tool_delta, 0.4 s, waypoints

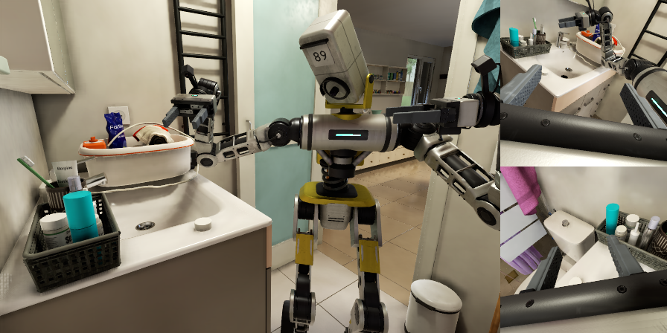R -169 46 615, -18 40 -90, -98 -6 17, 64. L 312 31 546, -93 7 37, 36 -6 93, 110. Camera 297, 0 25 97, 100 2 0

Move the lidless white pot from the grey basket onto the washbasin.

R476542611487465516479 L500500500
